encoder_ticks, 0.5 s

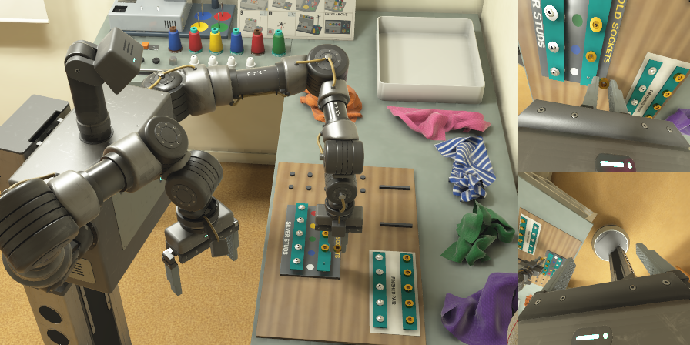R joints 153 31 -111 122 -73 52 -151, 372 -212 456, 0 0 -100, -50 -86 0, 110. L joints 95 35 -112 107 -70 -2 85, 494 257 82, 1 0 -100, 97 24 1, 18. Torso joints 747. Base. Camera 790 -994 1452, -28 70 -66, 94 35 -3
3793,2401,780,3438,1221,2639,332,110,3124,2447,774,3263,1247,2022,3012,18,747,0,0,2048

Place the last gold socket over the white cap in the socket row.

3792,2402,780,3438,1221,2639,332,110,3104,2420,783,3316,1242,1994,3090,14,747,0,0,2048
